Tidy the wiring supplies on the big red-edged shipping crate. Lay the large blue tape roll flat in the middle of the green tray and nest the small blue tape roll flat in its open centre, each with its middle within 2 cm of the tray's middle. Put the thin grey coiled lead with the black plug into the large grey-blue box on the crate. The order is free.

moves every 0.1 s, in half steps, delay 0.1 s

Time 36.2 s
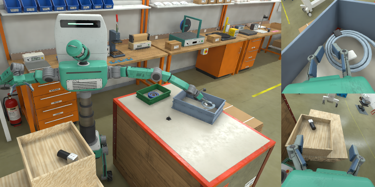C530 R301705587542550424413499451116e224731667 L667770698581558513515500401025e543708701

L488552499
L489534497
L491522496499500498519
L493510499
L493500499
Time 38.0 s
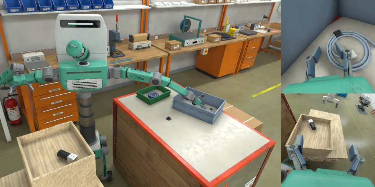C530 R301705587542550424413499451116e225731666 L665781697581557512515500401044e543718699

L472416499
L470406498501500502500
L467402497
L467404497499498503500
L467406497
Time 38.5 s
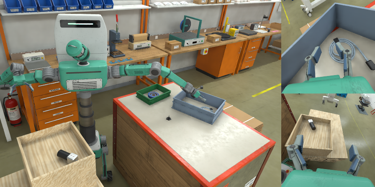C530 R301705587542550424413499451116e224731667 L658759696581558512515500401044e539691693

L467412497501500502500
L469422496e470434500
L476440497e477454499
L483458498e484470499
L490478498e493486499
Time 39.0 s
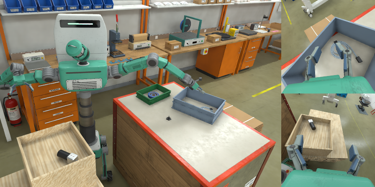C530 R301705587542550424413499451116e225731666 L650740695580558512515500401044e531672694

L496490500e497496499
Le502502499
hold
L498496501
hold
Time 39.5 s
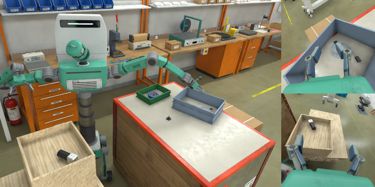C530 R301705587542550424413499451116e225731666 L650738695580559512515500401044e530670694

hold
hold
hold
hold
hold
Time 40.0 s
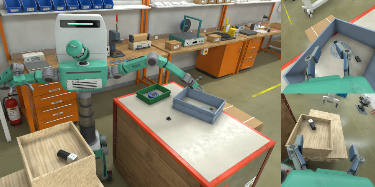C530 R301705587542550424413499451116e224731666 L650738695580559512515500401044e530670694

done
